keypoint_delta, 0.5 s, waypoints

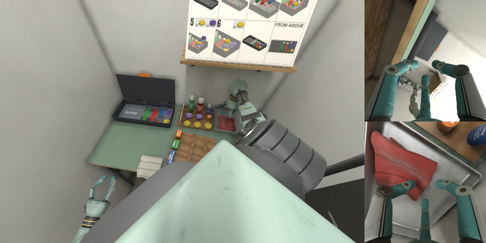R 323 687 596, 0 100 -2, 18 2 98, 48, tips 0 -32 147, 28 16 147, -28 16 147. L -362 676 159, 12 0 99, -87 -49 10, 33, tips 0 25 147, 21 -12 147, -22 -12 147. Base. Head -42 52. Camera 1538, 0 79 61, 100 0 0

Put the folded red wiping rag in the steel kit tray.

R509533518496494476498505485t500500500i500500500m500500500 L500500500496498500504502499t500500500i500500500m500500500 B500500500
